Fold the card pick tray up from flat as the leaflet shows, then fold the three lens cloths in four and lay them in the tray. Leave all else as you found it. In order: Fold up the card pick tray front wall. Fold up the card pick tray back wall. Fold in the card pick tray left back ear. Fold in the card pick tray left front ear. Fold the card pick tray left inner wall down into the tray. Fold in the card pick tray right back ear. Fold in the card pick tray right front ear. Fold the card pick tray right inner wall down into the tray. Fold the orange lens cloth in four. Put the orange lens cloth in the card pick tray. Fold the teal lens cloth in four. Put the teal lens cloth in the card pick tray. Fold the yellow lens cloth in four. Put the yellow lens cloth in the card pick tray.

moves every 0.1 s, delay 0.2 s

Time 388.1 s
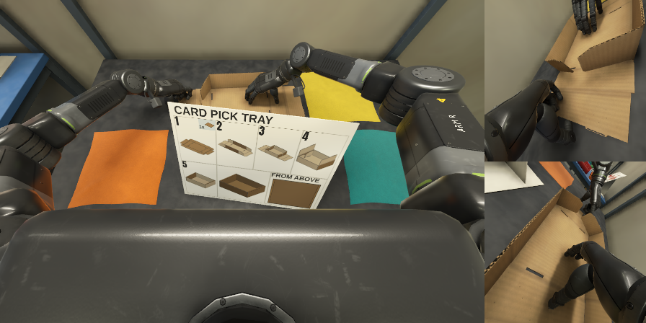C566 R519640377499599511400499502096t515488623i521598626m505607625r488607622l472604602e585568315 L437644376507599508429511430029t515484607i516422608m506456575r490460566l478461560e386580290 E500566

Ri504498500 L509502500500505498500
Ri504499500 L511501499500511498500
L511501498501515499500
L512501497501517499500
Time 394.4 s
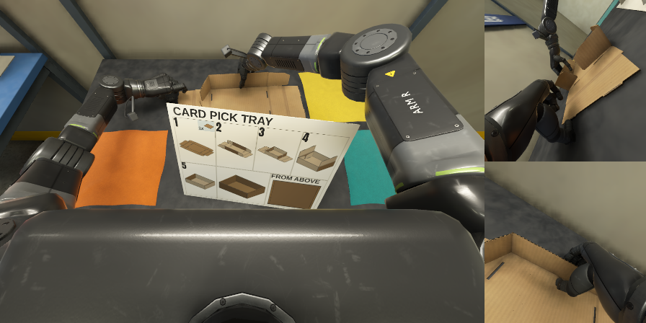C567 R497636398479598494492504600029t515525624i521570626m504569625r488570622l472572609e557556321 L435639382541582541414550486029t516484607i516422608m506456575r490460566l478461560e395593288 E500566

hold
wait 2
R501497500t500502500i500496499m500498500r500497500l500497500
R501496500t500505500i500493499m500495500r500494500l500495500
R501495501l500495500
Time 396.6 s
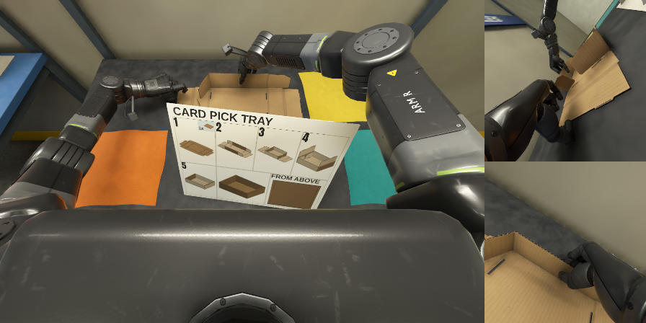C567 R497635398479598494492504600000t516541624i523554625m505552625r488551621l472551609e557556321 L435639382541582541415550486029t516484607i516422608m506456575r490460566l478461560e395593288 E500566

R501487498t503530484i500481491 Lt501500500
R501486498
R501486498
R501487498i503480491r500499500
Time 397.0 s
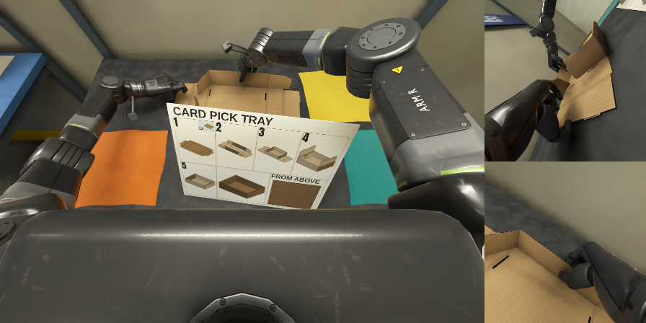C567 R497632398479598494492504600000t515542623i518554625m503552625r488550621l473550609e558554321 L435639382541582541414550486029t516484607i516422608m506456575r490460566l478461560e395593288 E500566

R502487498
R501487498 Lt500501500
R501488499
hold
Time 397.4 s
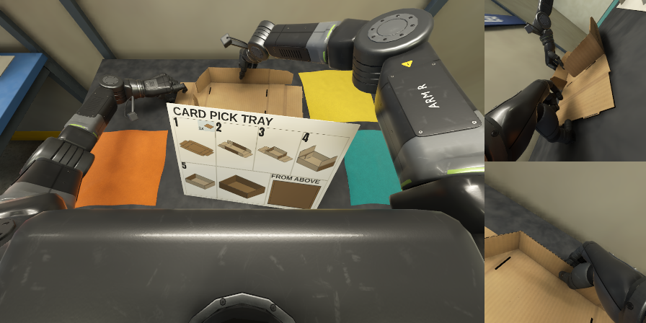C567 R497627398479598494492504600000t515542623i517554625m503552625r488550621l473550609e560551322 L435639382541582541414550486029t516483607i516422608m506456575r490460566l478461560e395593288 E500566

hold
hold
R501498499500497500500
R501498499500493500500
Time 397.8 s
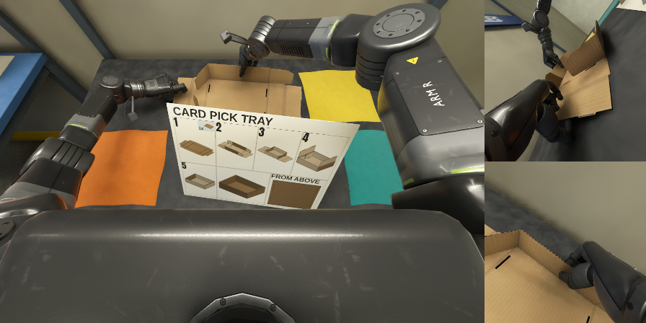C567 R497625398479598494492504600000t515542623i518554625m503552625r488550621l473550609e560550322 L435639382541582541414550486029t516483607i516422608m506456575r490460566l478461560e395593288 E500566

R501498499500491500500t502530484i502480490r500498499e501502500
R501499499500490500500
R501498500500490500500r500497499
R501498499500491500500
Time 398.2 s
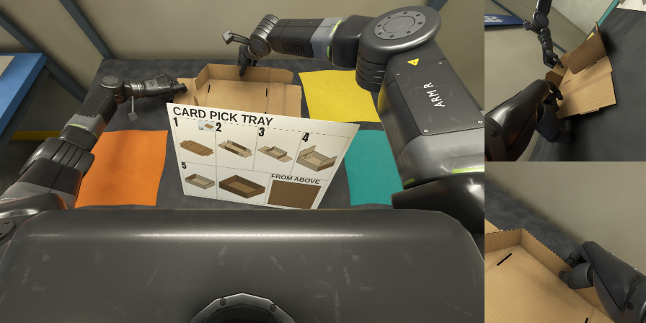C567 R497625398480598492484504599000t515542624i519554625m503551625r488549621l473550609e561550321 L435639382541582541414550486029t516484607i516422608m506456575r490460566l478461560e395593288 E500566

R498498499500494500500 L502500499
R495498499 L503500499
R492499499 L503500499t501501500
R493499499 L504500499
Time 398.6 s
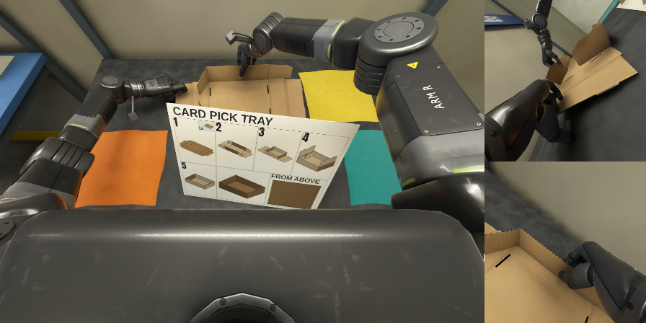C567 R496624398481598490474504596000t516541624i520554625m503551625r487549621l473550609e562552321 L435639382541582541414550486029t516484607i516422608m506456575r490460566l478461560e395593288 E500566

R493499499 Lt501500500
R493499498 L505500499
R493499499 L505500498
R494499499 L505500498
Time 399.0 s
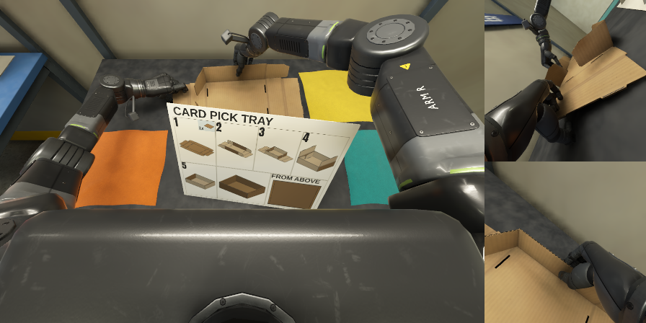C567 R493625398481598490473504596000t516541624i520554625m503551625r487549621l473550609e559553321 L436639382541582541414550486030t516484607i516422608m506456575r490460566l478461560e395593288 E500566

R496498499t500530485i499481491m501492496r501496498
Lt501499500
hold
hold
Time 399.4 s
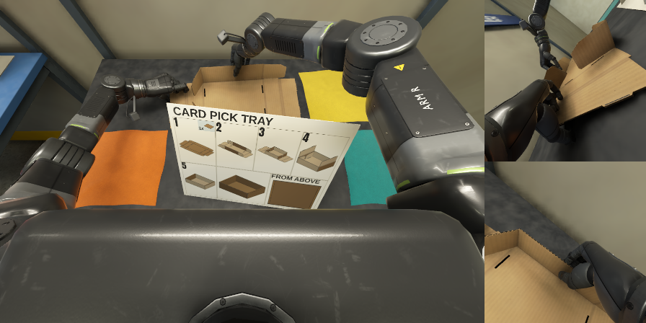C567 R491625398481598490474505596000t516541624i521554625m503551625r488549621l473550609e557553321 L437639382541582541414550486030t516484607i516422608m506456575r490460566l478461560e395593288 E500566

hold
R501502499502500500500 L502500499
R501506498504500500500
R501509498505500501500 Lt501500499
R502509498505500501500
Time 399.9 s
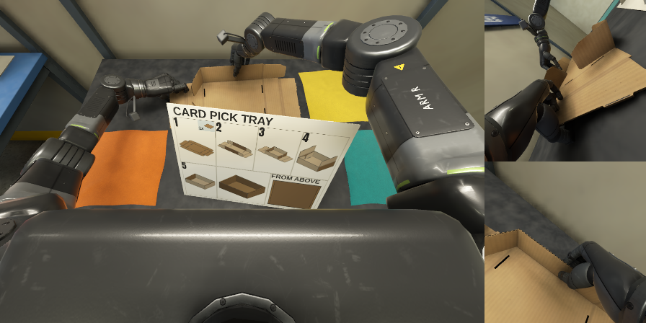C567 R491625398481598491474504596000t516541624i522554625m503551625r488548621l473550609e557553322 L437639382541582541415550486029t516483607i516422608m506456575r490460566l478461560e395593288 E500566

R501509498505500501500
R501509498505500500500
R501509497505500500500
R501509497505500500500
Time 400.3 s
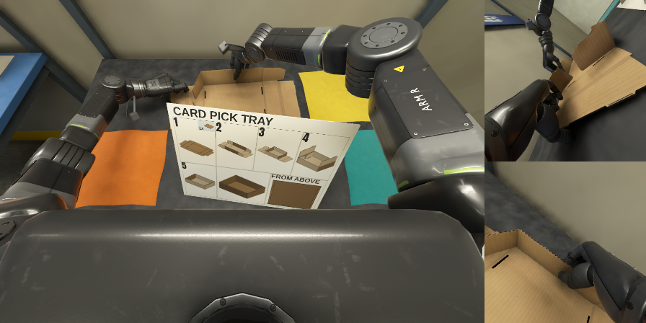C567 R491629398480598497474497596000t516541624i522554625m503551625r488548621l473550609e558554321 L437639382541582541414550486029t516483607i516422608m506456575r490460566l478461560e395593288 E500566

R502509498505500501500 Lt501501500
R501509498504500501500t499530484
hold
R501502498
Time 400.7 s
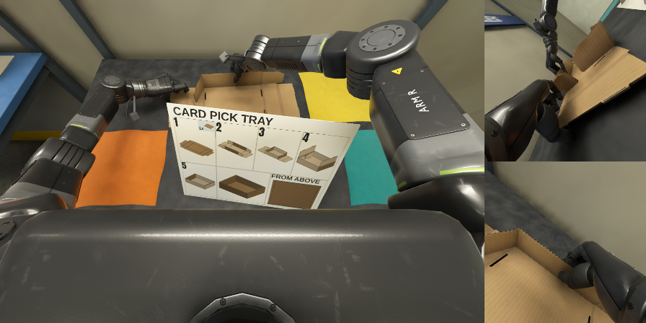C567 R491632397479598503474491596000t516541624i522554625m503551625r488549621l473550609e559555321 L437639382541582541414550486029t516483607i516422608m506456575r490460566l478461560e395593288 E500566

hold
hold
R501500499
R501502499501500500500
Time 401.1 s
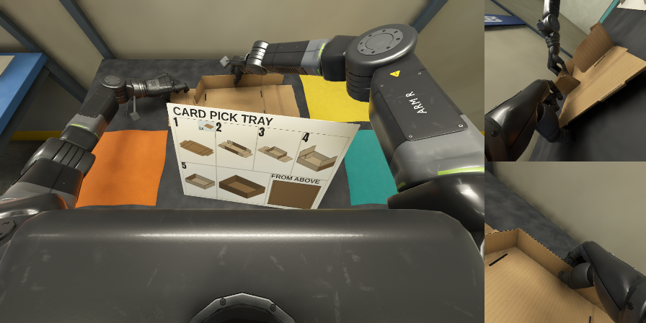C567 R491634397479598505474489596000t516541624i522554625m503551625r488549621l473550609e559556321 L437639382541582541414550486029t516484607i516422608m506456575r490460566l478461560e395593288 E500566

R501503499
Rt498530485r501496498
R501502499
R501503499
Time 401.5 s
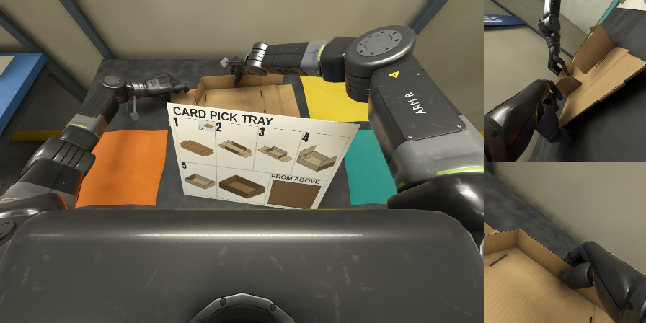C567 R491635397479598506474488596000t516541624i522554625m503551625r488549621l473550609e559557321 L437639382541582541414550486029t516484607i516422608m506456575r490460566l478461560e395593288 E500566

hold
R502504499
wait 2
L502492498501500498500
L503485497501500497500
Rt497530485 L505478497501500497500e490495495
L508475498501500497500e491493497
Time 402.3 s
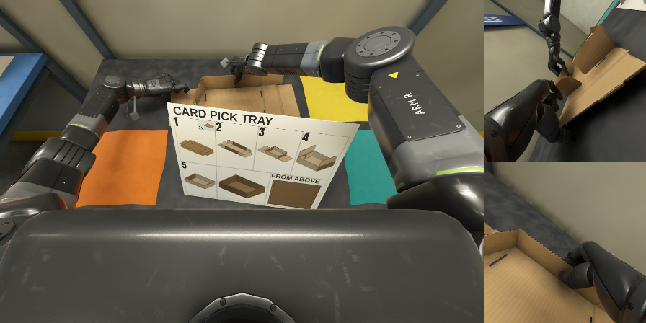C567 R491635398479597506474488596000t516541624i522554625m503551625r488549621l473550609e559557321 L437638382541581541415550486029t516484607i516422608m506456575r490460566l478461560e395593288 E500566

L510474500500501497500t499496499i500504499m500500499e494493500
L511475500499501497500t499491499i501508498m500500497r500499498l501500498e497494503
L511478501497502498500t500484496i502514495r500500497l501500497
L511480501495503499500t501483496i502514495m500500497r500500497
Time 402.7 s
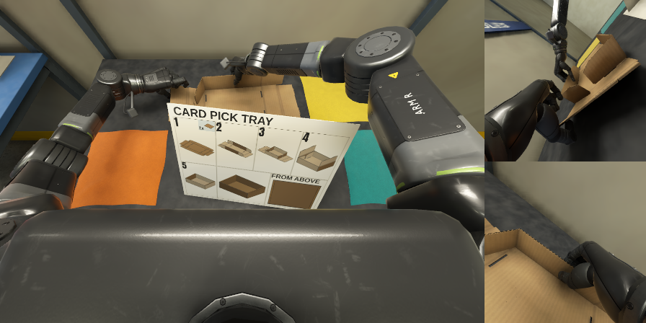C567 R491635398479598506474488596000t516541624i522554625m503551625r488549621l473550609e559557321 L440630382545579541417554487029t517484607i516423607m506456575r490460566l478461560e392591287 E500566

Rt496529485i497480490r501495497 L512483500494505499500t501487496m500500497r500500497l501500497
R501504498 L512484500494505499500t501494499i501506500m500500497r500500497
L513486500493505499500t500509501i498491505m500500503r500499503l500500502
L515486500493504499500t500508502i499495505m500500504r500500505l500500504
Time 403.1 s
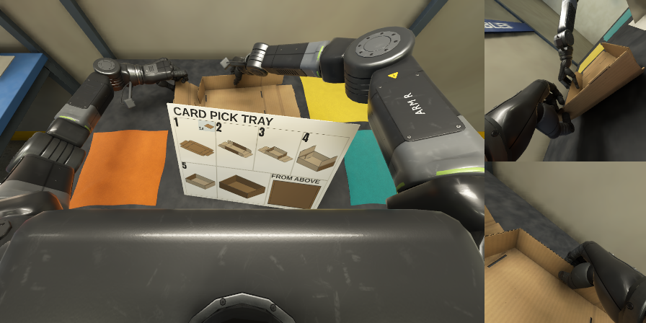C567 R491635398479598506474488596000t516541624i522554625m503551625r488549621l473550609e559557321 L443623382548580535418555487006t517469604i519439602m506456571r490460562l479461556e393589290 E500566

L516487501493504499500t500506502i499493504m500500503r500501503l500500502
L516489501494504499500t500502501i500499501m500500502r500500502l500500502
L518490501494504499500t500494498i501505498m500500499r500499500l500501500
L518492501494504499500t500487495i501511495m500500497r500499498l500500498
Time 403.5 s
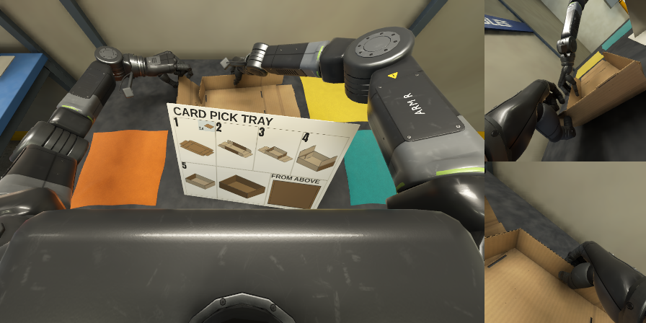C567 R491635398479598506474488596000t516541624i522554625m503551625r488549621l473550609e559557321 L448619382551582525418555487017t517477607i518433607m506456573r490460565l479461559e396586294 E500566

L519493501494504499500t501481493i503516492r500500497
L518494501495504500500t502480492i503515492m500500497r500500497l501499497
L518495500496503500500t501490496i501507497m500500497r500500497l501499498
L517495500496503500500t500508504i497488506m500500504r500500502l500500502
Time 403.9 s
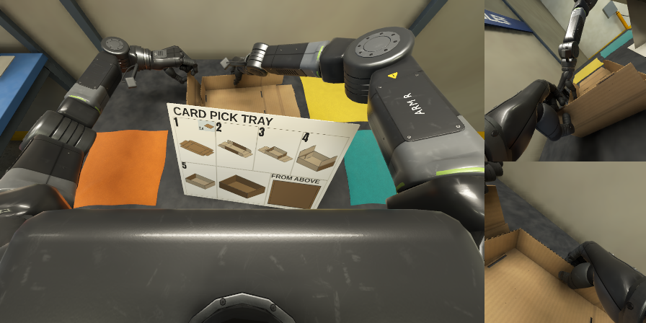C567 R491635398479597506474488596000t516541624i522554625m503551625r488549621l473550609e559557321 L455616382554583515418556487003t517467603i519443603m506456571r490460564l479461557e400584300 E500566

L516496500t500510505i496487507r500500502l500501504
L514497500t501510505i497486506m500501504
L509499500t500506503i499497501m500500501r500500502
Li500502498
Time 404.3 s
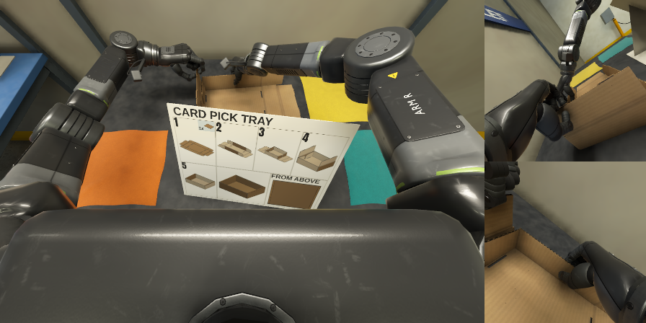C567 R491635398479597506474488596000t516541624i522554625m503551625r488549620l473550609e559557321 L461614382554584509417555487008t517469605i518437607m506457573r490460564l479461558e405582303 E500566

Li501504498
Lt500499500
Lt500498499
Rt495528485i498479489m502491495 Lt501497499
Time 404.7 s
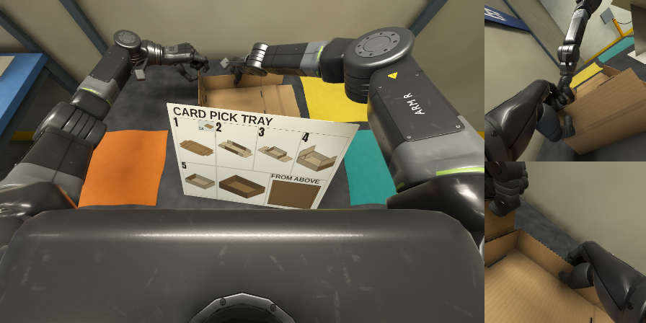C567 R491635398479597506474488596000t516541624i522554625m503551625r488549620l473550609e559557321 L463614383554584509417555487015t517476608i517434608m506457574r490460566l479461560e405583303 E500566

Lt501496499
L502498498t501496498
Rm500493497 Lt500496498
Lt500496498
hold
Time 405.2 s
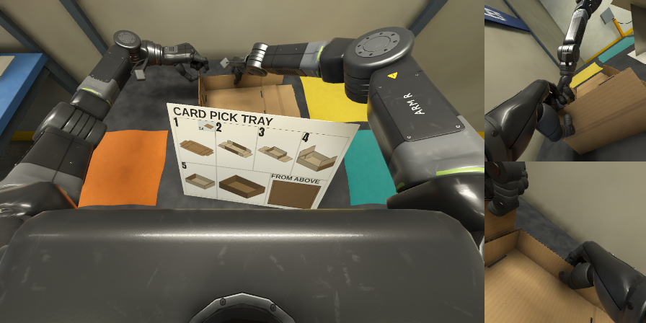C567 R491635398479597506474488596000t515541624i520554625m505551625r488549620l473550609e559557321 L463614382554584509417555487012t518473607i518435608m506457574r490460566l479461560e405583303 E500566

Lt500497499
hold
Rt496528486i500479490m501492496 L504499500t500499500e499496501
L509499499500499501500e498497501
L513499500499498503500e500499501
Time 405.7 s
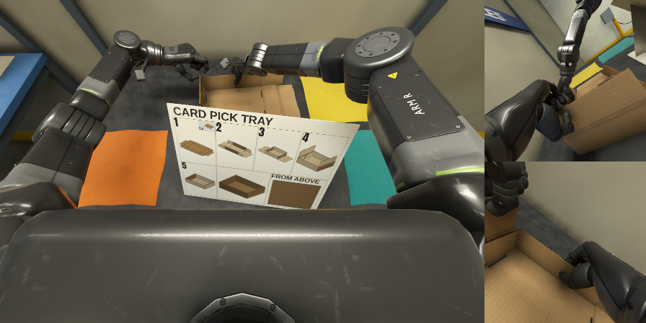C567 R491635398479597506474488596000t515541624i520554625m504552625r488549620l473550609e559557321 L463614382554584509417555487009t518470605i518435608m506457574r490460566l479461560e405583303 E500566

L515500500499499503500e504501501
L515502500499500503500e506500504
L514503500500500504500
L513505500499500506500
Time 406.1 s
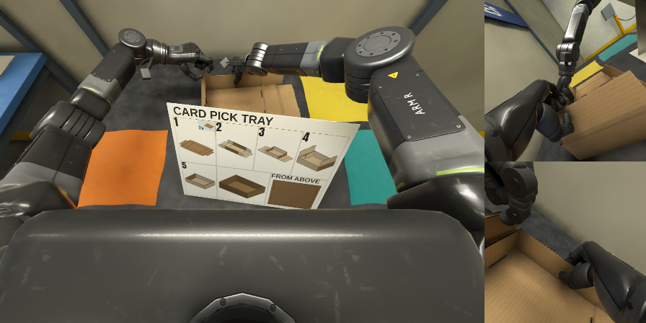C567 R491635398479598506474488596000t515541624i520554625m505552625r488549620l473550609e559557321 L467614383552585509416552485009t518470606i518435608m506457574r490460566l479461560e405582304 E500566

L512506500499500508500
L512506500498500510500
L511507500498500512500t500500501
L510508500498500513500
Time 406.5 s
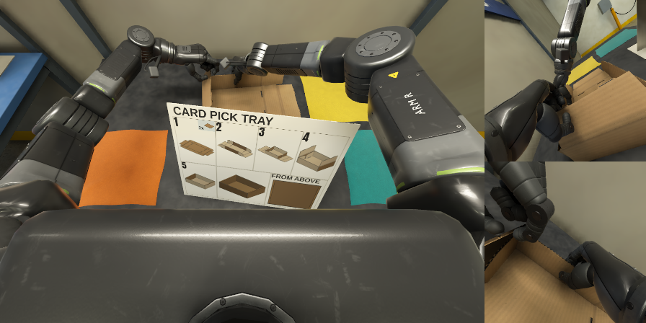C567 R491635398479598506474488596000t515541624i520554625m505552625r488549620l473550609e559557321 L471616383545589507412545485009t517470605i518435608m506457574r490460566l479461560e407581305 E500566

L509509500498500514500
L507510500498500514500
L505511500498500513500
L503509500499500510500
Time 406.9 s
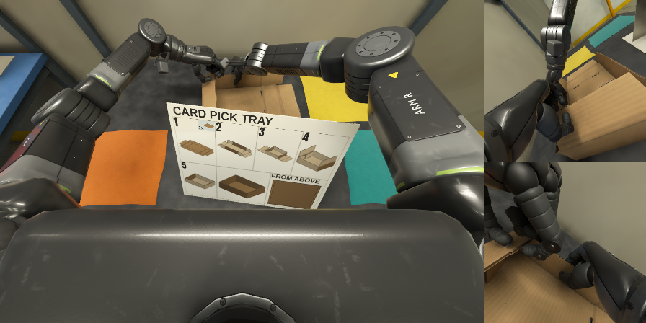C567 R491635398479597506474488596000t515541624i520554625m505552625r488549620l473550609e559557321 L474620383529596505406529484009t517470606i518435608m506457574r490460566l479461560e409578308 E500566

L501505500499500506500t500502501
hold
L500501499t500503502
Lt500503502
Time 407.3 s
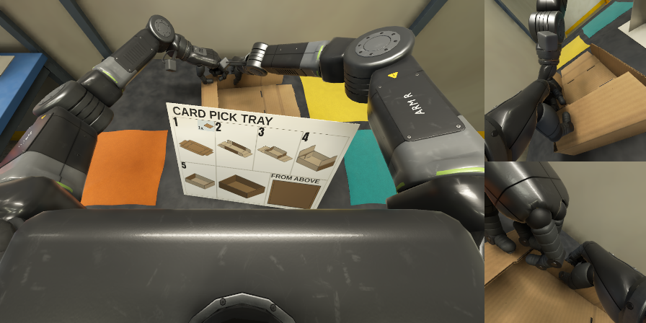C567 R491635398479597506473488596000t515541624i520554625m505552625r488549620l473550609e559557321 L474622383518598503403518483008t517469605i518435608m506457574r490460566l479461560e412575310 E500566

Lt500503502
Lt500504502
L500505498500500504500
Rt495527487m500493496 L499509496499500509500
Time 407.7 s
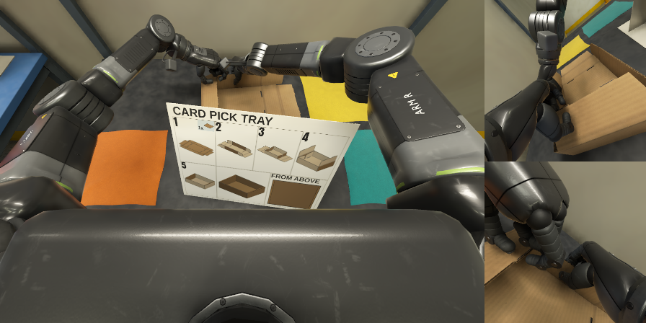C567 R491635398479597506473488596000t515541624i520554625m505552625r488549620l473550609e559557321 L474622383517598503403518483009t517470605i518435608m506457574r490460566l479461560e412575311 E500566

L498512495498500512500
L496511494498500513500
L494510494498500513500e502490504
L494508493498500513500t501501501i500502499
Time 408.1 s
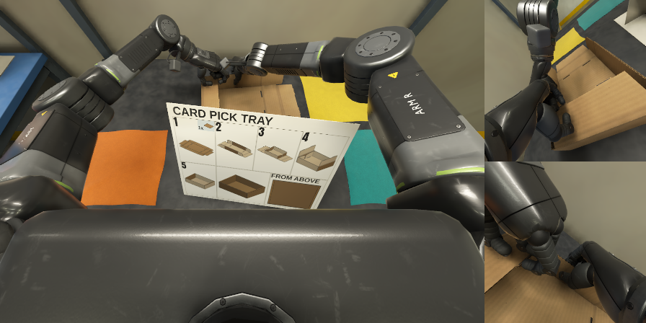C567 R491635398479597506474488596000t515541624i520554625m505552625r488549620l473550609e559557321 L473625382506600501402506483010t517471605i518435608m506457574r490460566l479461560e412574311 E500566

L494507493497500513500t502496500i501506498m500500498r500500498l500499498
R502505499 L494507492497500513500t502492498i502509496m500500497r500500497l501500497
L493506492497500514500t502492498i502510496m500500497l501500497
R502504499 L494504492498500515500t501495499i501508497m500500497r500500497l501500497
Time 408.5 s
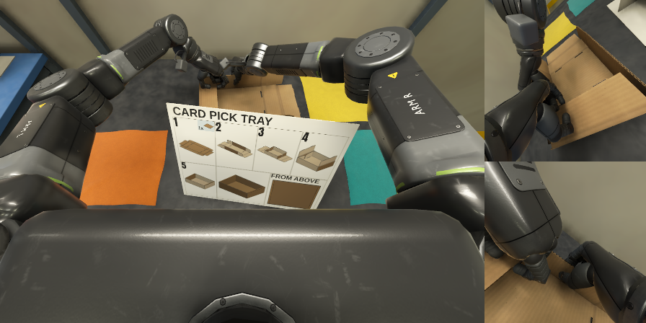C567 R490635398478597506474488596000t515541624i520554625m505551625r488549620l473550609e559557321 L471628380489599499402489483009t517470605i518435608m506457573r490460565l479461559e414570313 E500566

L494502494498500514500t501499501i500503499m500500497r500500497
L495501495497500512500t501502502i500501501m500500497l500500498
L495501496498500508500t501503502i500500501m500500497r499500497l500500498
L496502497499500504500t501504502i500499501m500500497r499499498
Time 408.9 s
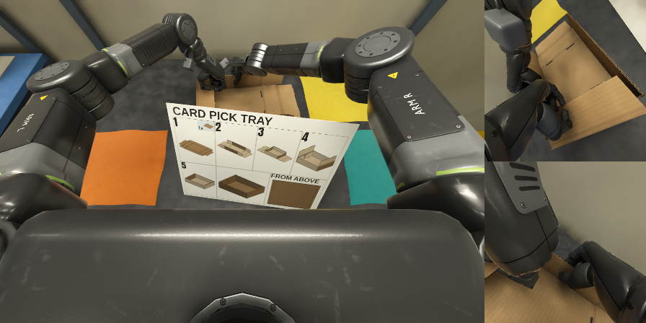C567 R490635397478597506474488596000t515541624i520554625m505551625r488549620l473550609e558557321 L468628378472596496406471484000t517464603i518440605m506456569r491460561l479461555e416567315 E500566

Lt501502502i500501501m500499499l500499499
Li500501501m500500501r500499501l500499500
Lm500500503r500499502l500500502
L500501499500500499500t500502502i500501500m500500503r500500503
L503500501501500494500m500500503r500500503l500501502
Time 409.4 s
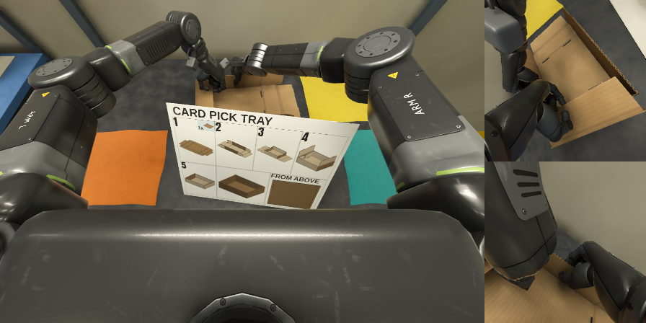C567 R490635397478597506474488596000t515541624i520554625m505551625r488549620l473550609e559557321 L467628377467594495407466484003t517465604i518439607m506456567r490459559l479460554e418565316 E500566

L507499503501500490500t500502502m500500503l501500502
L509499505501500487500r500500502
L510498505502500487500t500503501i500496500
L507496505502500487500t499504501i499496500m500500502r500501503l500500502
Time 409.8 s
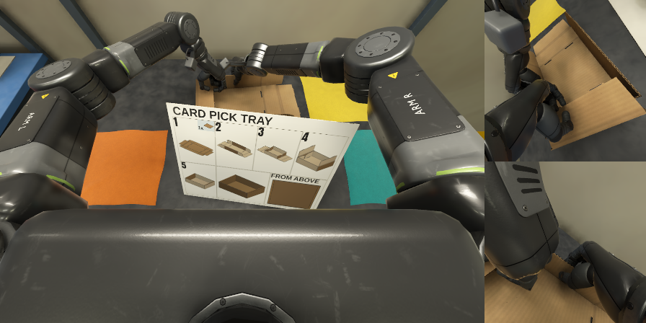C567 R490635398478597506474488596000t515541624i520554625m505551625r488549620l473550609e559557321 L469628378472596496405472484004t518467605i518440608m506456570r490459562l478461556e417566316 E500566

L504494504502500487500i499496500m500500502r500500502
L501494505502500487500t499503501m500500502r500500502
L501494504503499487500t500502501l500501501
L501494504502499487500t500501501m500500501
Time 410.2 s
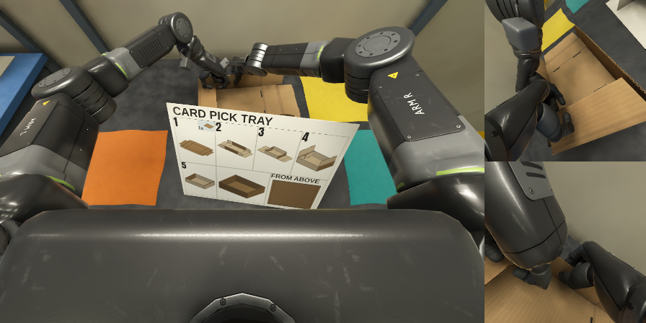C567 R491635398478597506474488596000t515541624i519554625m505551625r488549620l473550609e559557321 L473627380489599498402489483009t517471606i518436608m506456573r490460565l479460558e416570314 E500566

L502494503502500488500t500500501
L501494503502500488500
L501492502502500487500t500499501e493506495
L498490501503500485500
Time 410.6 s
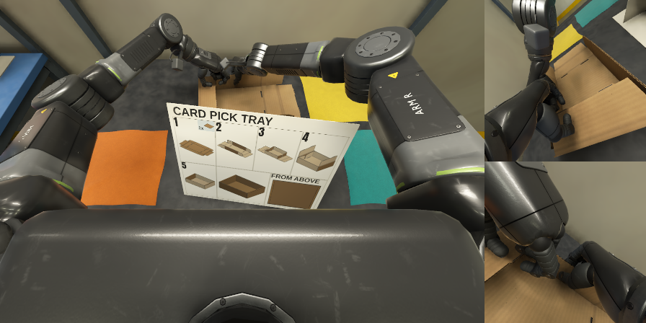C567 R491635398479597506474488596000t515541624i519554625m505551625r488549620l473550608e559557321 L474625382505600501402506483011t517472607i518435608m507457574r490460566l478461559e413573312 E500566

L496488499503500484500
L493489498502500486500t500499500
L493492498502500489500
L492498497504499492500
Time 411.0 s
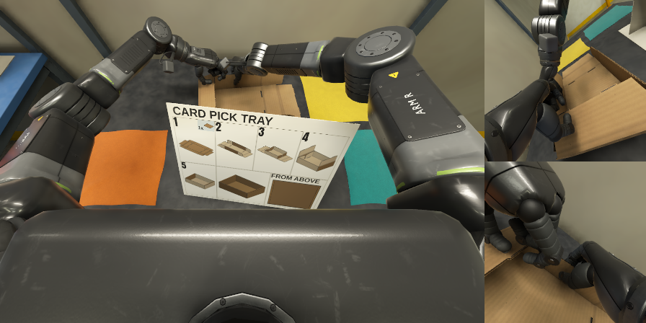C567 R491635397478597506474488596000t515541624i519554625m505551625r488549620l473550609e559557321 L473621382524597504404524483010t517471607i518435608m507457574r490460566l478461559e409576309 E500566

L492503496505498494500t500499499
L492505495506498494500
L492505496506498493500
L494505496505499492500
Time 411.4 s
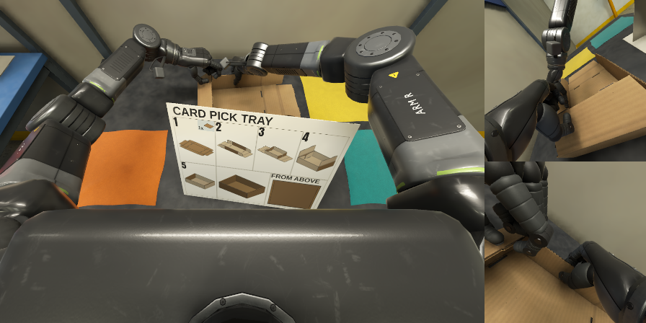C567 R491635397478597506474488596000t515541624i519554625m505552625r488549620l473550609e559557321 L471620382536593509408537484009t517470607i518435608m507457574r490460566l478461559e405580305 E500566

L495503497504499491500t500502501
L497502498504499491500
L495503498504499489500
L493504497504499485500
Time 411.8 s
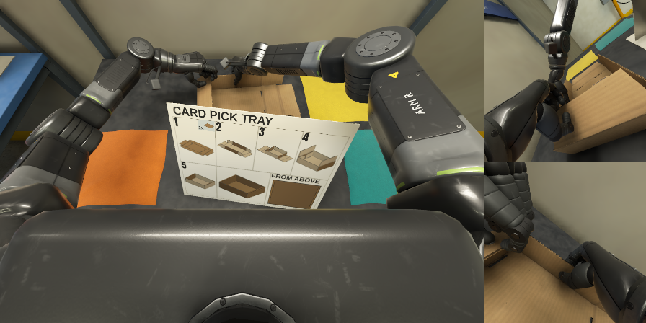C567 R491635398479597506474488596000t515541624i519554625m505552625r488549620l473550609e559557321 L468621381545588516413547485008t517469606i517435608m507457574r490460566l478461559e402585300 E500566

L493505496503499483500t500503501
L496505496502500487500
L500505496501500492500t501503502
hold
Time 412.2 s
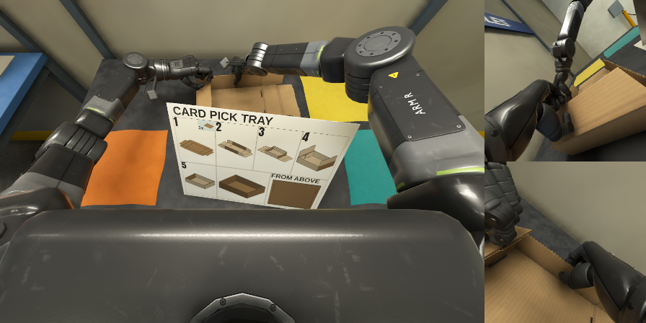C567 R491635398479597506474488596000t515541624i519554625m505552625r488549620l473550609e559557321 L466622380559578521423562486009t517469605i517435608m507457574r490460566l478461559e402591296 E500566

Lt502504502
hold
L503505498
Lt502503501i500501500
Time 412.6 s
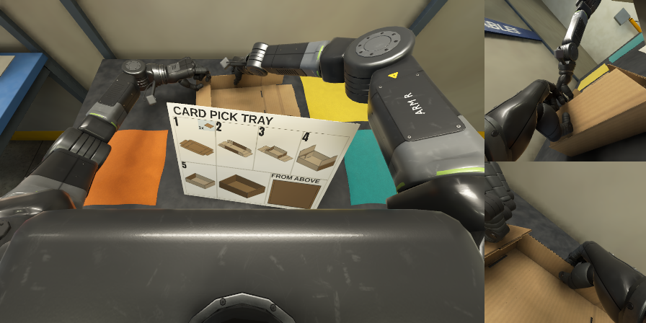C567 R491635398479597506474488596000t515541624i519554625m505552625r488549620l473550609e559557322 L465621380564573522427568487008t516469606i517435608m507456574r490460566l478461559e403593295 E500566

L504506499499501502500t501501500i500502499
L506507499499501504500t502494498i501507497m500500498r500500498l500499498
R502505499 L507508500498501507500t502488495i502513494m500500497r500500497l501500497
L507508500497502508500t503484493i503516492m500500497r500500497l501499497e501491507
L507507500496502510500t503487494i503513493m500500497r500500497l501499497
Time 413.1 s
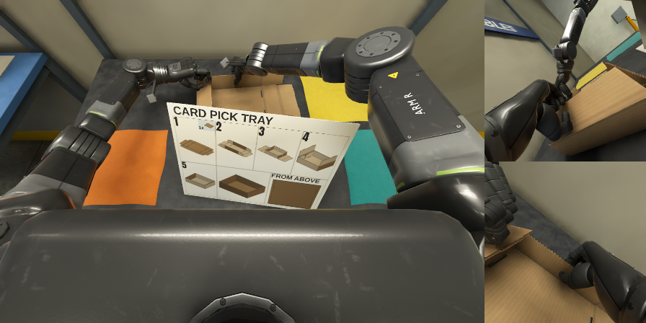C567 R491635398479597506474488596000t515541624i519554625m505552625r488549620l473550609e559557322 L466622380562576521425565487002t517465604i518439606m507457573r490460565l478461558e403592296 E500566

L507506501495502513500t502489495i502512495m500500497r500500497
R502504499 L507505501495501515500t502493497i502509496m500500497r500500497l500500498
L507505501495501515500t503488493i503514493m500500497r500500497l500500498
R502505499 L507504501495501516500t503487492i503515492m500500497l500500498
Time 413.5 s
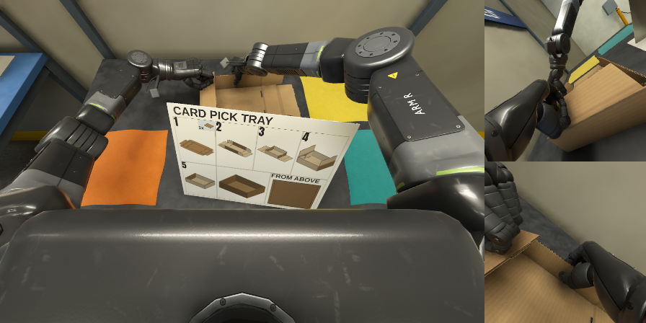C567 R491635398478597506474488596000t515541624i519554625m505552625r488549620l473550609e559557322 L467625380550585516416552486000t517457602i519446605m507456569r490460561l479460555e403588299 E500566

L508504502494502517500t502490495i502511495m500500497r500499497l500499498
R502504499 L508503502494501518500t501494497i501508496m500500497l500499498
L507502503495501518500t501496499i501505498m500500497
L504502503496500516500t501499500i501502499m500499498r499499499l500499499
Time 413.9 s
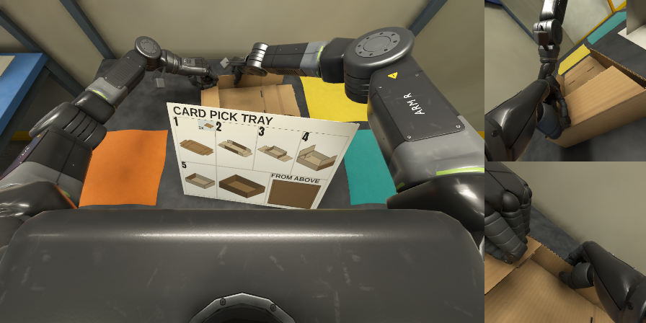C567 R491635398479597506474488596000t515541624i519554625m505552625r488549620l473550609e559557322 L469627381531595508407532484000t518457604i519447606m507456565r490459558l479459552e405582304 E500566

L504501502496500513500t501500501i500501500l500499499
Rt496527487 L503502501497500511500t500505503i499497502m500500508r500501507l500502506
L503501500497500511500
L502501500498500508500t500504502i499497501
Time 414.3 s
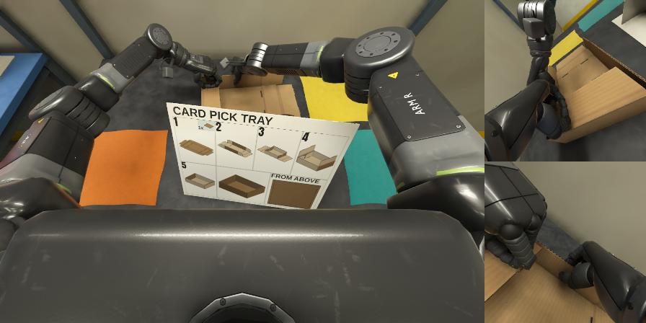C567 R491635398478597506474488596000t515541624i519554625m505552625r488549620l473550609e559557322 L469628381512599502402512483000t518458604i519447606m507456563r490458557l478458551e409577309 E500566

L501501500i499497501
Lt500502501m499500502r500500502l501500502
Lm499500502r500500502
L501499500i500498502m500500502r500500502
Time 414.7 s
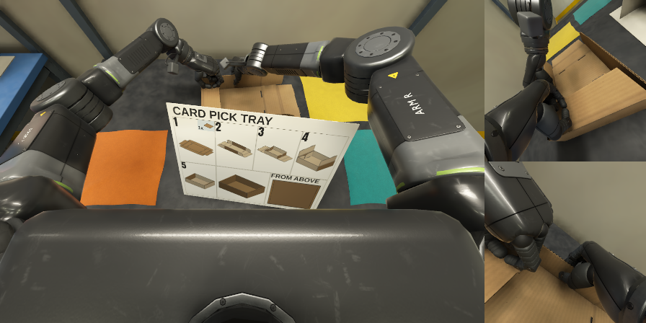C567 R490635398478597506474488596000t515541624i519554625m505552625r488549620l473550609e559557321 L469628382503600500401503483000t518461606i519445607m507456571r490460564l478461557e412574311 E500566

Lt500503502m500500502l500500501
hold
Li499498501
L500500499
